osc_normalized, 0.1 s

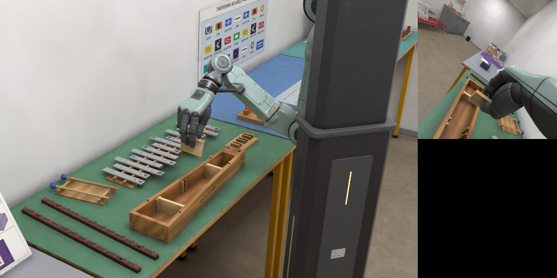R 127 378 215, -16 19 -97, -64 73 25, 5, tips 20 45 148, 30 69 150, 8 68 149, -14 51 67. Base. Camera -1387 787 994, 86 -26 -44, -28 -96 3

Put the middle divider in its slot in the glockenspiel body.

[-0.006, 0.001, -0.006, 0.006, 0.003, 0.008, 1.00, 0.000, 0.000, 0.000, 0.000, 0.000, 0.000, 0.000, 0.000, 0.000, 0.000, 0.000, 0.000, 0.000, 0.000, 0.000]
